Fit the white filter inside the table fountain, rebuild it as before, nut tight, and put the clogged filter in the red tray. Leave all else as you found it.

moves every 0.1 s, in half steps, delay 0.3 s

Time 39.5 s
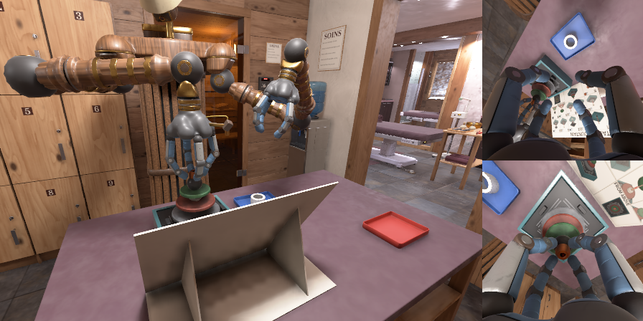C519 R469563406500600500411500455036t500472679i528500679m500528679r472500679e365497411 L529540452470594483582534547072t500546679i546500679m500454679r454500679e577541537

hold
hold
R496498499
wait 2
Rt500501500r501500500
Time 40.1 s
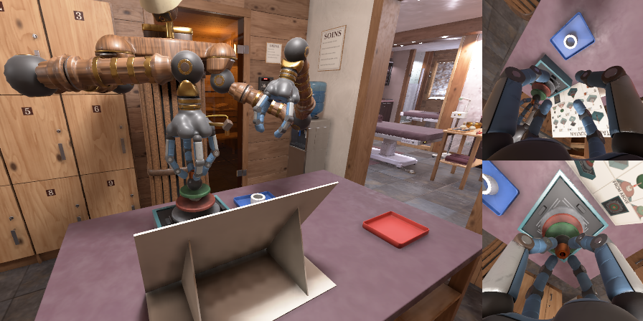C519 R469563406500600500411500455036t500472679i528500679m500528679r472500679e365497411 L529540452470594483582534547072t500546679i546500679m500454679r454500679e577541537

Rt500505500i496500500m500495500r505500500
Rt500505500
Rt500506500i496500500m500495500r505500500
Rt500500499i495500500m500495500r501500499
Rr500500499
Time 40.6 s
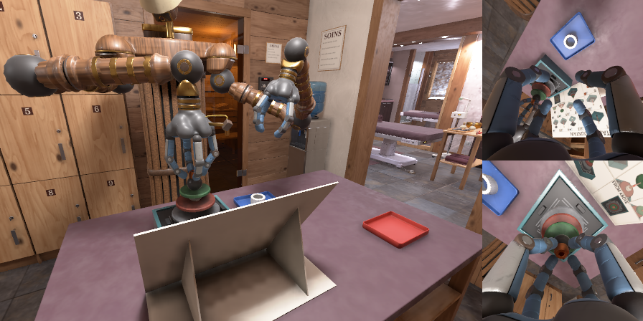C519 R469562406500600500411500455033t500474679i527500679m500527679r474500679e365497411 L529540452470594483582534547072t500546679i546500679m500454679r454500679e577541537

R496500501500492500500t500507497i495500497m500494497r508500496
R496500503500458500500t500515494i486500492m500485491r519500491
R498498502500424500500t500518492i482500489m500481489r523500489
R498498500500410498500t500517491i481498489m500481489r521500489e500498500
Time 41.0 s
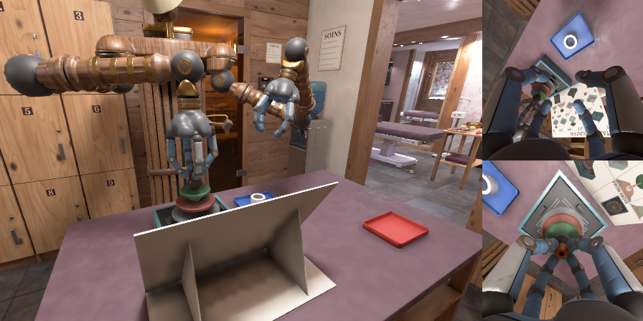C519 R469562406500600500411500455028t500475679i523500679m500522680r475500679e365497411 L529540452470594483582534547072t500546679i546500679m500454679r454500679e577541537

R496498501500408498500t500518490i478496487m500478487r523500487
R496496501500410500500t500520488i476496485m501476484r526501484
R496496501500410500500t500521488i475495484m501474484r527501484e506496499
R496496501498408500500
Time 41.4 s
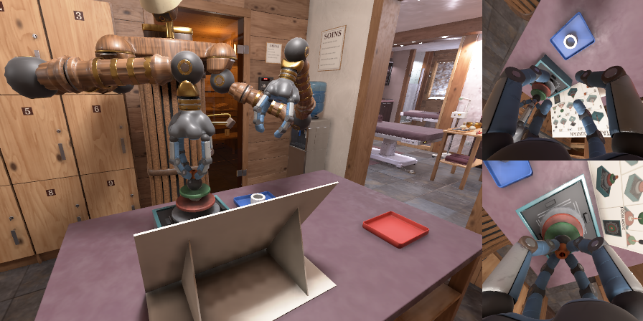C519 R469563406500600501442501418022t500478679i521502678m500520678r479499678e364497411 L530540452470594483582534547072t500546679i546500679m500454679r454500679e577541537

R496496501498408500500m501475484
R496496501500410500500e506500501
R496496501500410500500
R496498501500408500500e502496500
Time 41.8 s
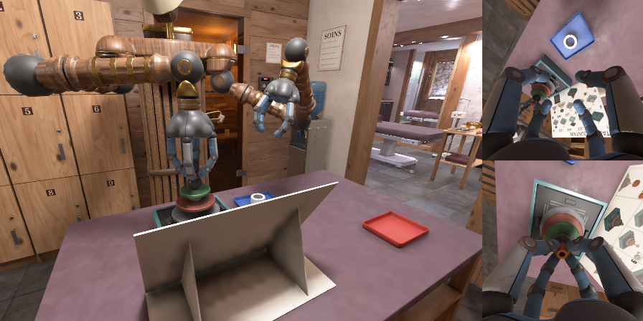C519 R469563406500600500510500400022t500478679i521502678m500520678r479499678e365497411 L530540452470594483582534547072t500546679i546500679m500454679r454500679e577541537

R494496501500408500500i474494484r526502484
R496496501498410500500
R494496501500410500500e502496500
R494496501500410500500
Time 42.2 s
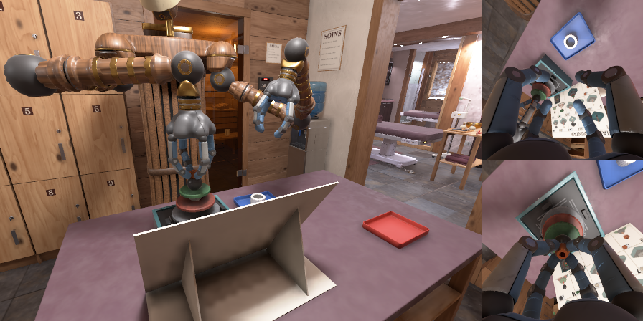C519 R469563406500600501572500431022t500478679i521502678m500520678r480500678e365497411 L529540452470594483582534547072t500546679i546500679m500454679r454500679e576541538

R496496501500410500500
R496496501500408500500e502498500
R496496501498408500500
R494496501498410500500
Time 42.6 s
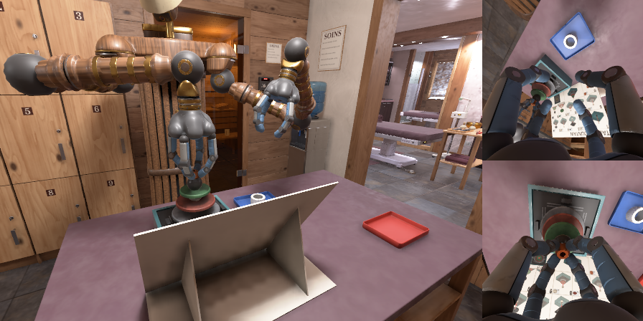C519 R469563406500600500600500494022t500479679i521500678m501520678r480500678e365496411 L529540452470594483582534547072t500546679i546500679m500454679r454500679e577541537

R496496499500410500500e502498500
R496496499500410500500m501473482r526500484
R496496499500410500500
R496496499500408500500e502496500
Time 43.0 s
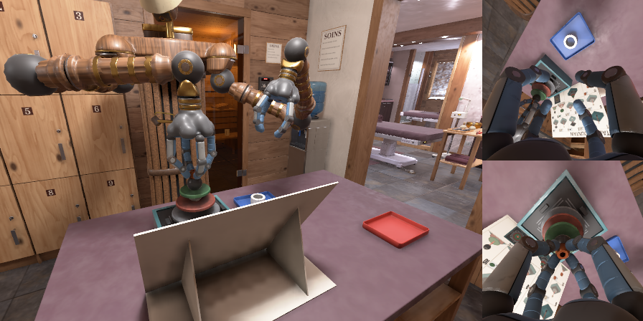C519 R469563406500600500580500561022t500479679i521500677m501521678r480501678e365497411 L529540452470594483582534547072t500546679i546500679m500454679r454500679e577541537

R496496499498408500500
R496496501498410500500
R496496499500410500500i475498485e502500500
R496496499500408500500
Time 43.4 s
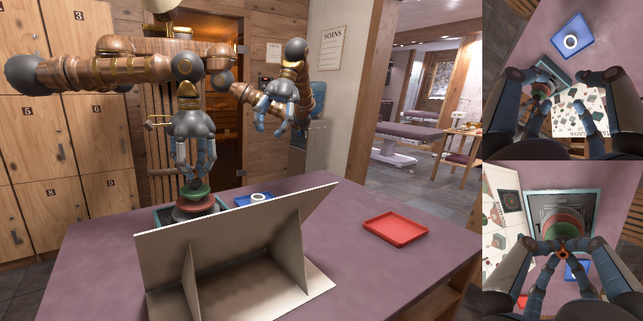C519 R469563406500600501521499598022t500479678i521499677m501521678r480501678e365496411 L529540452470594483582534547072t500546679i546500679m500454679r454500679e577541538

R496496499498410500500
R496496499498410500500e500498500
R496496499500418500500
R496496499500452500500
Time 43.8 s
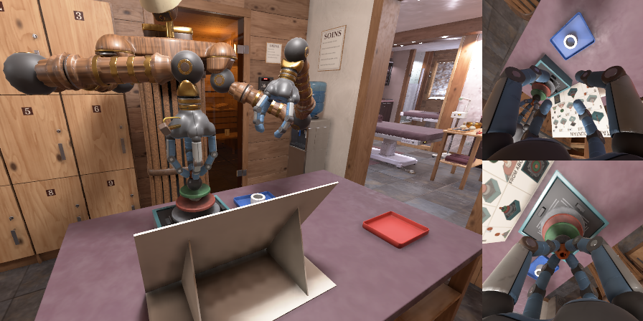C519 R469562406500600500452500588022t500479678i521499677m500521678r479501678e365496411 L529540452470594483582534547072t500546679i546500679m500454679r454500679e577541538

hold
hold
Rt500518489i477499485m502474483r525499485
Rt500509495i488499494m501487493r512500494
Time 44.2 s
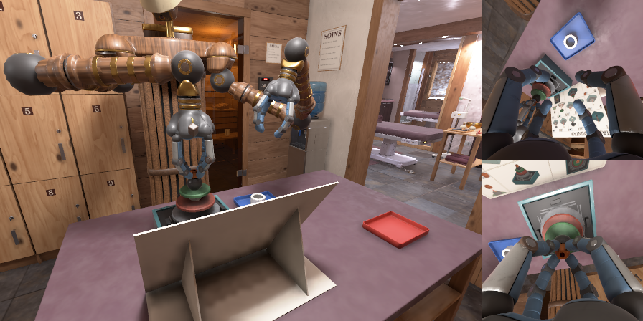C519 R469562406500600500413500549022t500479678i521499677m500521678r479500678e365496411 L529540452470594483582534547072t500546679i546500679m500454679r454500679e577541538

Rt500499500i500500501m500500501r501500500
Ri501500500m500501500r499500500
R496498501500508500500t500499500i502500500m500501500r499500500
R496500501500542500500t500499499i502500499m500501499r499500499e502496500
R496500501500578500500t500497499i503500499m500503499r498500499
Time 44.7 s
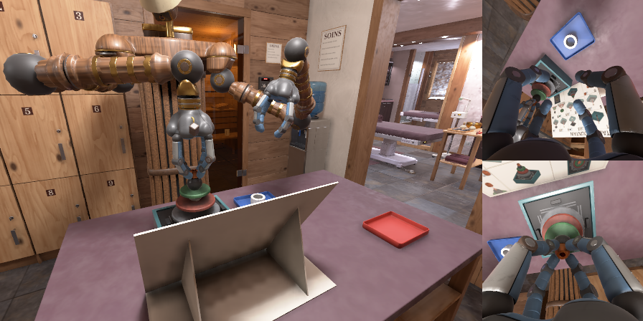C519 R469562406500600500412500548025t500478679i522500678m500522679r477500679e365496411 L529540452470594483582534547072t500546679i546500679m500454679r454500679e577541538

R498498502498592500500t500497499i503500500m500504499r498499499
R498498502500592500500t500498500i501500500e506502499
R498498502500590500500t500499500m500501500
R496498503500590500500t500499501i501500501m500500501r499500500
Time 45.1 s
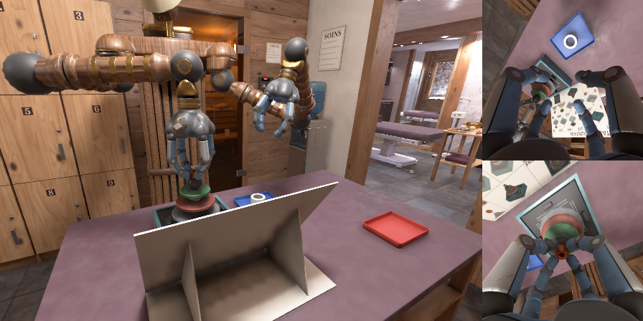C519 R469562406500600500439500579030t500475678i524499677m500525678r474501679e364496411 L529540452470594483582534547072t500546679i546500679m500454679r454500679e576541538

R496498503500592500500i502500501m500501501e502500500
R496498501500592500500
R498498502500590500500r499500501
R498500502500590500500i501501501e502502500
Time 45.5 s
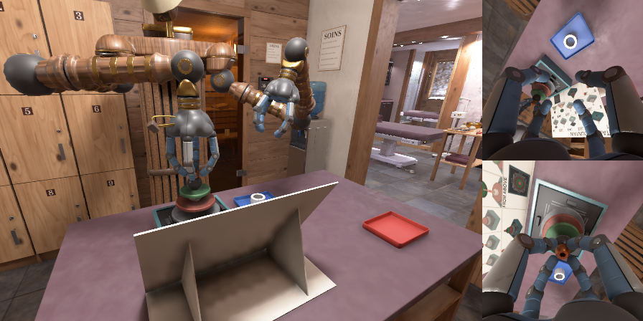C519 R469562406500600500505500600034t500473679i526499678m500527678r473500678e365496411 L529540452470594483582534547072t500546679i546500679m500454679r454500679e577541538

R498498500500590500500
R496498501500590500500
R496500503500590500500e502502500
R496498503500592500500
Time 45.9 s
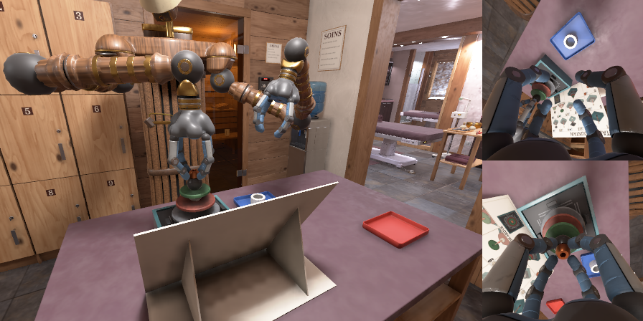C519 R469562406500600500569500573035t500473679i527500679m500527678r472500679e365496411 L529540452470594483582534547072t500546679i546500679m500454679r454500679e577541538

R498496502500592500500
R498498502500590500500e502502500
R496500501500590500500
R496498501500590500500
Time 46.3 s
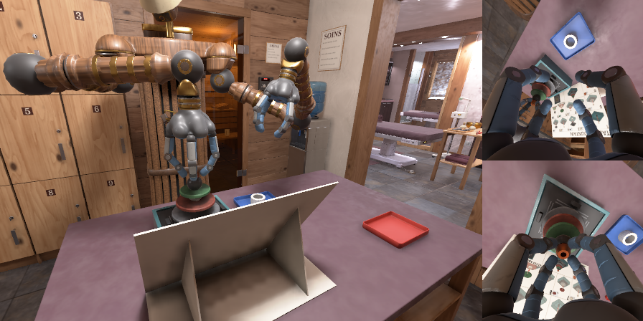C519 R469562406499600500600500510035t500473679i527500679m500528679r472500679e365496411 L529540452470594483582534547072t500546679i546500679m500454679r454500679e577541538

R496498501500590498500e500500500
R498498500500592498500
R496498503500592500500
R496500503500590500500e504502499
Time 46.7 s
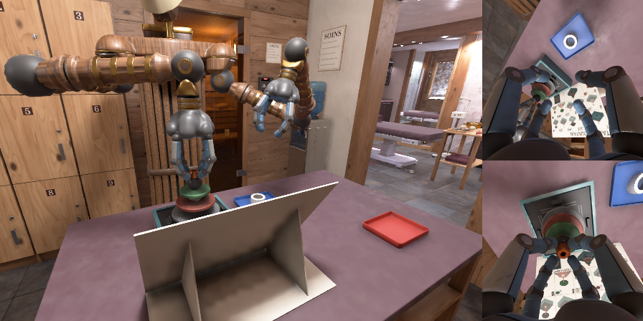C519 R469562406500600501582501443035t500473679i527500679m500528679r472500679e365497411 L529540452470594483582534547072t500546679i546500679m500454679r454500679e577541537

R498498500500590500500
R498498500500590500500
R496498503500590498500e500502500
R496498503500590498500
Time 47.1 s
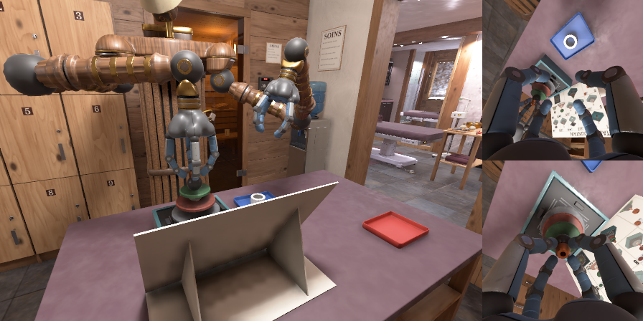C519 R469562406500600500525500403035t500473679i527500679m500528679r472500679e365496411 L529540452470594483582534547072t500546679i546500679m500454679r454500679e577541538

R496498503500590500500
R498500502500592500500e506502499
R498498500500592500500
R496498501500582500500
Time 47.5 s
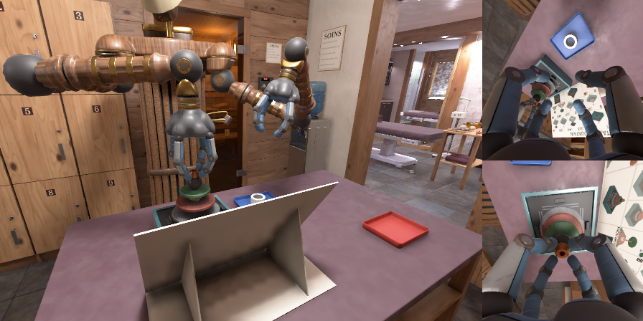C519 R469562406500600500457500410035t500473679i527500679m500528679r472500679e364497411 L529540452470594483582534547072t500546679i546500679m500454679r454500679e577541538

R496498503500546500500
R496498503500514500500
hold
hold
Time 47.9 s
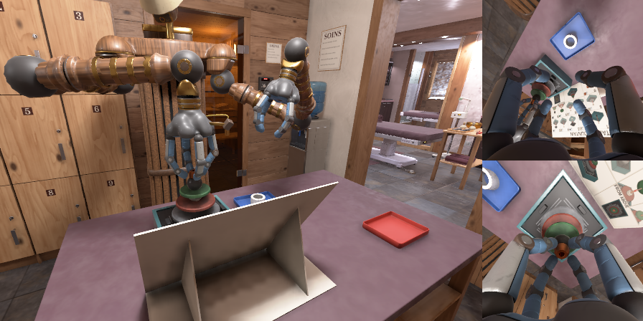C519 R469562406500600500411500454035t500473679i527500679m500528679r472500679e365497411 L530540452470594483582534547072t500546679i546500679m500454679r454500679e577541537

Rt500504500i496500500m500497501r504500500
Rt500506500i494500500m500496501r506500500
R498498500500498498500t500506500m500495500r506500500
Rt500501499i498500499r503500499
Rt500505497i493500496m500492496r508500496
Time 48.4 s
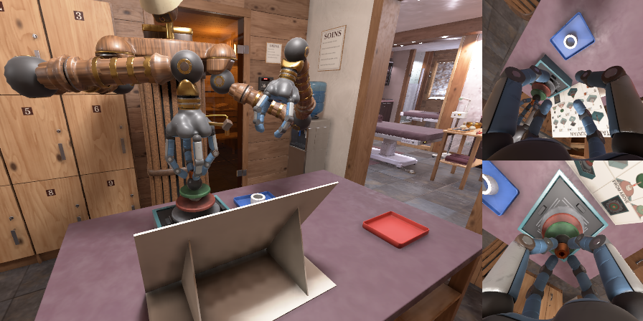C519 R469562406500600500410500456032t500475679i526500679m500527679r474500679e365498411 L529540452470594483582534547072t500546679i546500679m500454679r454500679e577541537

R496500501498492500500t500512493i484500491m500484491r517500490
R496498501498460500500t500517490i477500486m500477486r524500485
R496496501500424500500t500513493i483499490m500483490r519500489e504498499
R496496501500410500500t500515492i481499489m500481489r521500488
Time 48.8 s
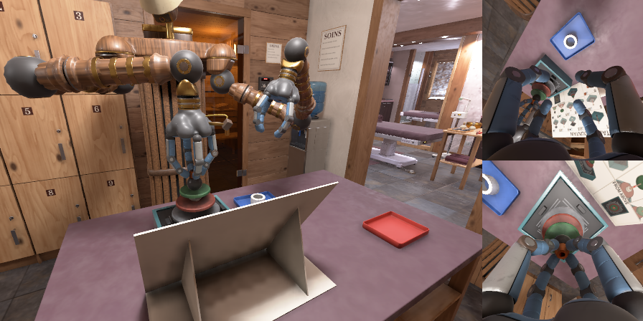C519 R469562406500600500411501454024t500478679i521500678m500521678r478500679e364498411 L529540452470594483582534547072t500546679i546500679m500454679r454500679e577541537

R496496501500408500500t500516491i478499487m500479487r524500486
R496496501500408500500t500518489i475499485m500476485r526500484e506496499
R496496501500410500500
R496496501500410500500
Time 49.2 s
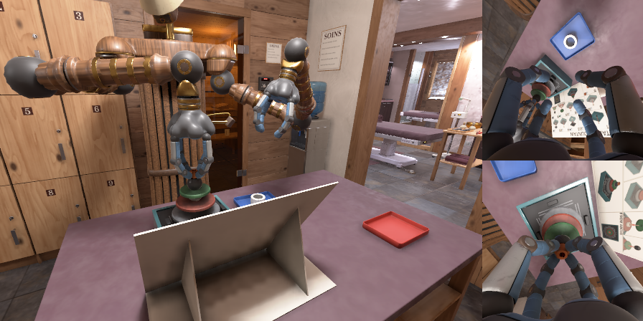C519 R469562406500600500450500413022t500479678i520500677m500520677r479500678e364498411 L530540452470594483582534547072t500546679i546500679m500454679r454500679e577542537

R494496501500408500500e506498499
R494496501498408500500
R494496501498410500500
R494496501500410500500e506498499
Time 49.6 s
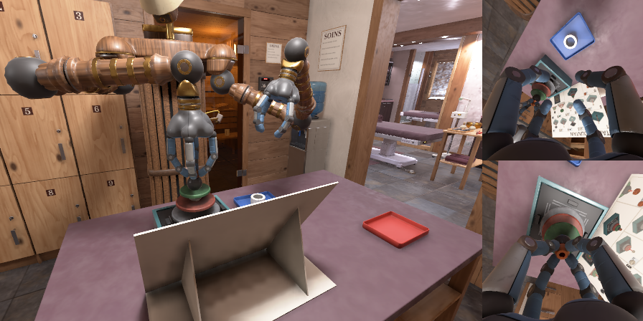C519 R469562406500600501518501402021t500479678i520500677m500520677r479500678e365498411 L530540452470594483582534547072t500546679i546500679m500454679r454500679e577541537

R496496501500410500500
R496496501498410500500
R494496499498408502500e506496499
R494496499500408502500
